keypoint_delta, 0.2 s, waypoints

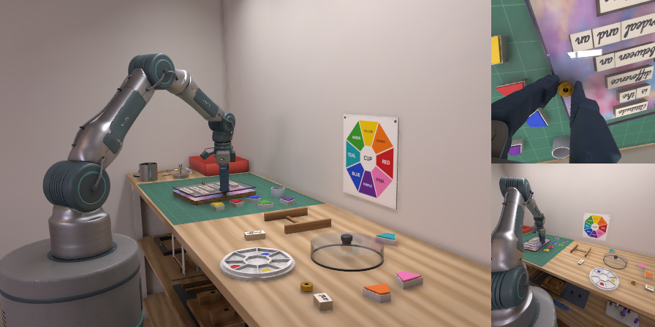R -90 365 1679, 0 99 10, -1 -10 99, 25. Base. Camera 414, -1 16 99, 100 3 0

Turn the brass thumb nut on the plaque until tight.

R499500500502497524513502474 B500500500
